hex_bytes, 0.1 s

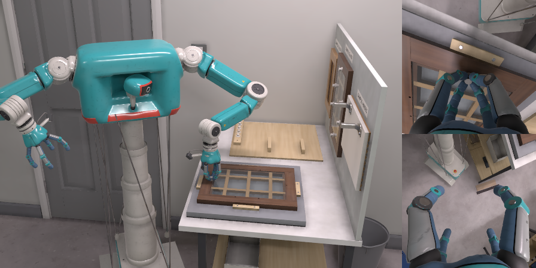R -530 700 1360, 38 91 17, 25 8 -96, 112, tips 0 -63 123, 63 0 123, 0 62 123, -63 0 123. L 35 907 1571, 3 100 -1, -84 3 55, 8, tips 0 10 123, 12 0 124, 0 -12 124, -12 0 124. Base. Camera 1769, 0 41 91, 100 1 0

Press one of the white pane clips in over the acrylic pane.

8008008008008008001D08008008008008008008008008008008008007FD80981C800800800FFF800800800800800800800800800800800800800800800
